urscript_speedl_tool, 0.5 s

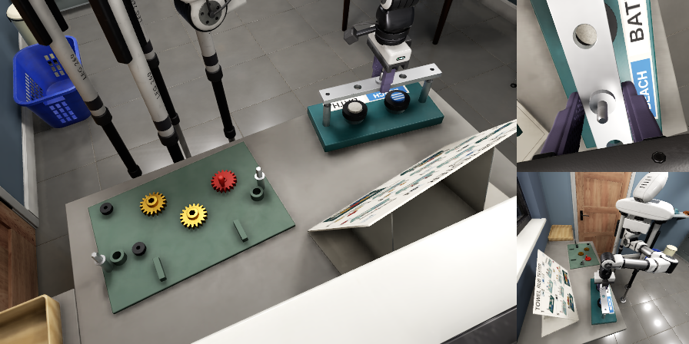R 231 626 709, 0 100 1, -23 -1 97, 37. Camera 1580, -8 80 59, 100 10 0

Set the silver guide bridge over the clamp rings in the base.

speedl(in_tool([-0.004, 0.000, 0.015, 0.00, 0.00, 0.00]), a=5)
rq_move(192)
